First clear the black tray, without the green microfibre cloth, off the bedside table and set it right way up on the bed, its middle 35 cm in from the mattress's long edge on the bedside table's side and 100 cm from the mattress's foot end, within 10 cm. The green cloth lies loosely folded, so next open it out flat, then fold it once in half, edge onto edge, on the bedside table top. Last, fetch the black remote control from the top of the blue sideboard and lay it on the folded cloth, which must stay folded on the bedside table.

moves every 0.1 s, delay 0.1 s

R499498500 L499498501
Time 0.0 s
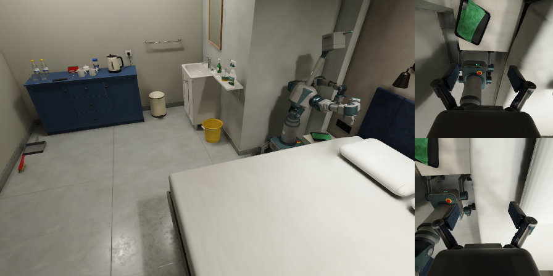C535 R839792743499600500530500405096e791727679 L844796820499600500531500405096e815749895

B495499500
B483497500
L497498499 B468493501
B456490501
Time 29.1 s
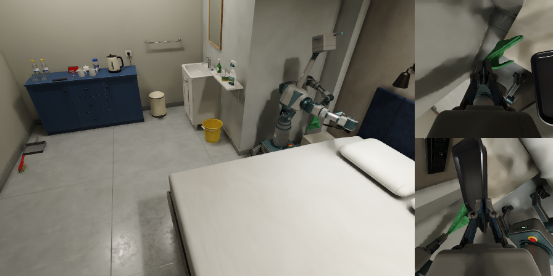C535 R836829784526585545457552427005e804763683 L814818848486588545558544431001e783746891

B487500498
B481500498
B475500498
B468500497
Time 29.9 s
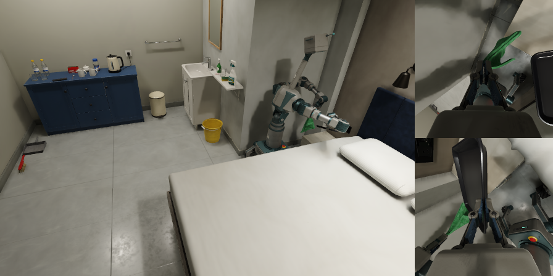C535 R811829772527585545455552427005e777763672 L790818837487588545556544430001e759746881

B443500494
B439500493
B436499492
B433499492
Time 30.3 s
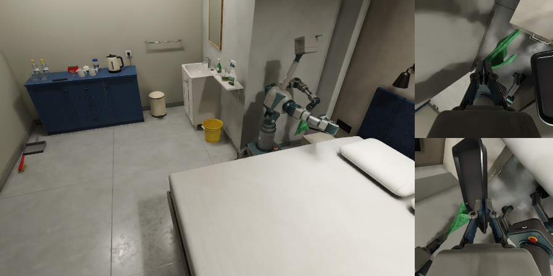C535 R785829762528585544454552428005e749763662 L766818827488588545555544429001e736746871

B431499492
B429500492
B428500492
B428500492
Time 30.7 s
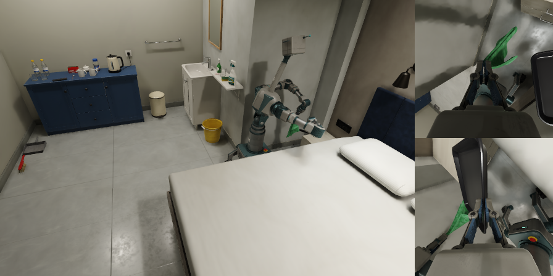C535 R755829750529585544452553430005e717763651 L737818815489588546553544428001e709746861

B428500492
B429500492
B431499492
B433499493
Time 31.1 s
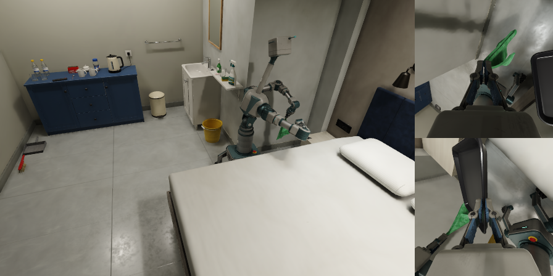C535 R724828739530585543450552431005e684763641 L708818805490588546551544426001e681746851

B435499493
B439500493
B443500493
B447499494
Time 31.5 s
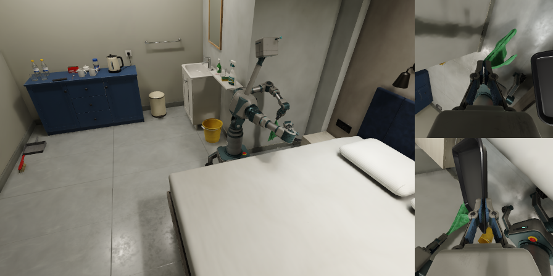C535 R697828730531585542449553432005e654763633 L683818796491588546550544425001e656746843

B451499495
B456500495
B462500495
B468500496
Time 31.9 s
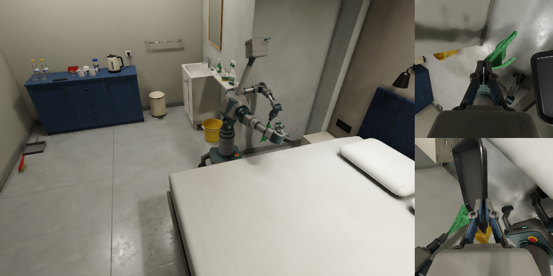C535 R677828724532585542448553433005e633763628 L664818790492588546549544425001e638746837

B474500497
B480500498
B487500499
B494500500
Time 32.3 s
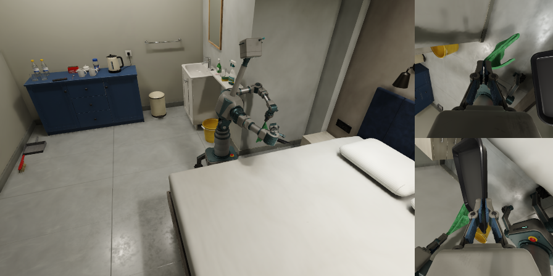C535 R668828721532585541448553433005e624763626 L655818788492588546548544424001e630746835

hold
hold
hold
hold
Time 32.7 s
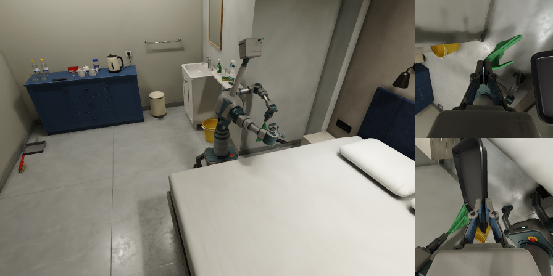C535 R668829721532585541447552433005e623763626 L655818788492588546548544424001e629746835

hold
hold
hold
hold
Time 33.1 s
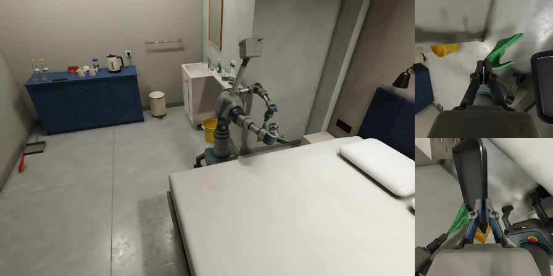C535 R668829721532585541447552433005e623763625 L655818788492588546548544424001e629746835

hold
hold
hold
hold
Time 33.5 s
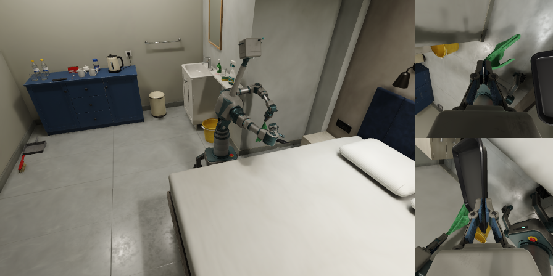C535 R668829721532585541447552433005e623763625 L655818788492588546548544424001e629746835

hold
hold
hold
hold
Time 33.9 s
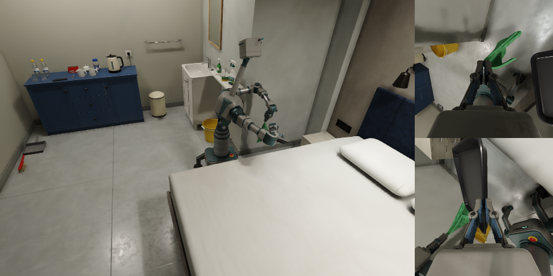C535 R668829721532585541447552433005e623763625 L655818788492588546548544424001e629746835

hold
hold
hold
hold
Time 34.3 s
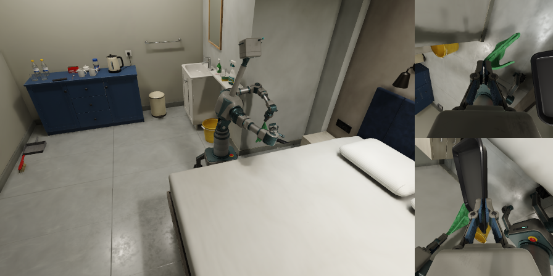C535 R668829721532585541447552433005e623763625 L655818788492588546548544424001e629746835

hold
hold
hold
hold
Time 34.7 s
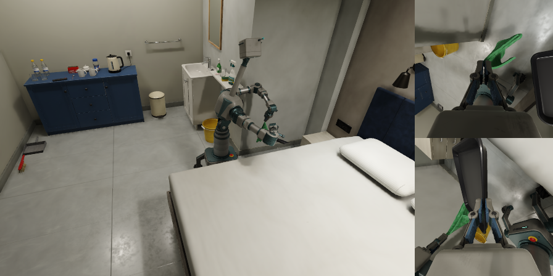C535 R668829721532585541447552433005e623763625 L655818788492588546548544424001e629746835

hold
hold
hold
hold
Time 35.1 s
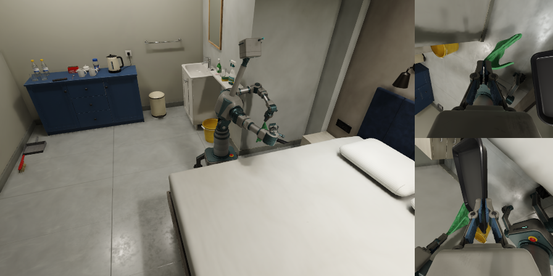C535 R668829721532585541447552433005e623763625 L655818788492588546548544424001e629746835

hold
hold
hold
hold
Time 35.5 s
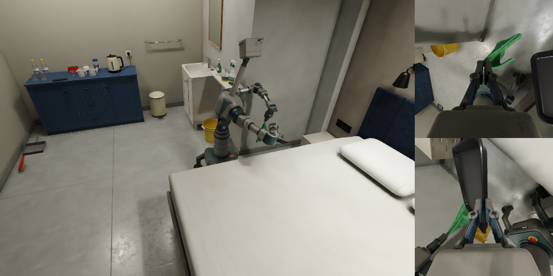C535 R668829721532585541447552433005e623763625 L655818788492588546548544424001e629746835

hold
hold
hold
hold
